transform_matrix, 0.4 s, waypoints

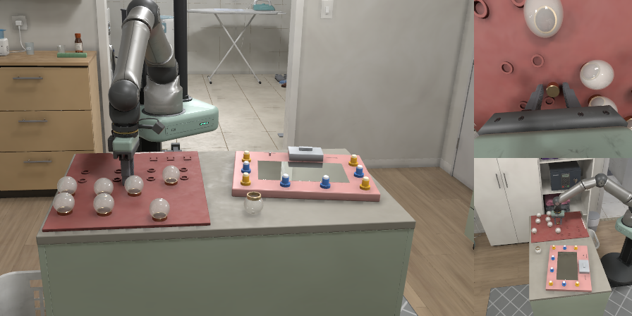R 524 -406 22, 0 0 -100, 78 -63 0, 39. Base. Camera 1679 -988 563, -72 60 -35, 63 78 3
matrix: 0.628 0.778 -0.003 0.524 0.778 -0.628 0.000 -0.406 -0.002 -0.002 -1.000 0.022; gripper: 0.039
base: 0.000 0.000 0.000

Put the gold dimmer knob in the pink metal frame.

matrix: 0.635 0.773 0.008 0.523 0.773 -0.635 0.000 -0.406 0.005 0.006 -1.000 0.023; gripper: 0.028
